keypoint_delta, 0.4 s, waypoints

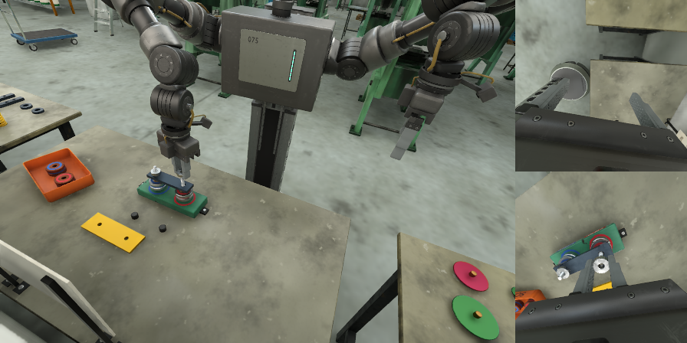R -168 476 530, 0 100 0, 80 0 -59, 26. L 349 274 460, 0 100 0, -54 0 -84, 110. Base. Camera 612, 6 65 76, 100 -10 0

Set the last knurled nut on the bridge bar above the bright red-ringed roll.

R500525500521501485480501515 L500500500 B500500500
